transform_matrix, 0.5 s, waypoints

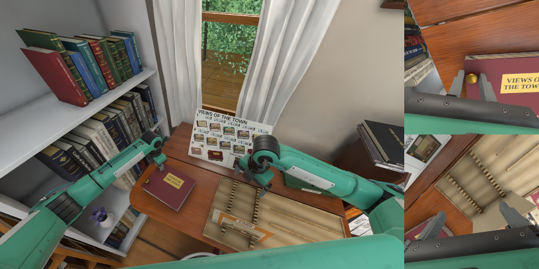R 401 -201 222, 1 0 -100, -84 -54 -1, 110. L 618 190 63, -1 1 -100, -75 -66 0, 31. Base. Head -6 45. Camera 138 20 777, 70 -9 -71, -10 -99 2
right matrix: 0.539 -0.842 0.007 0.401 -0.842 -0.539 0.003 -0.201 0.001 -0.008 -1.000 0.222; gripper: 0.110
left matrix: 0.657 -0.754 -0.007 0.618 -0.754 -0.657 0.006 0.190 -0.009 0.002 -1.000 0.063; gripper: 0.031
base: 0.000 0.000 0.000
head: -0.104 0.787

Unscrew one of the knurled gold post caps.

right matrix: 0.538 -0.843 0.005 0.401 -0.843 -0.538 0.010 -0.201 -0.006 -0.009 -1.000 0.223
left matrix: -0.167 -0.986 -0.003 0.619 -0.986 0.167 0.006 0.190 -0.005 0.004 -1.000 0.063; gripper: 0.000
base: 0.001 0.000 -0.001
head: -0.105 0.790
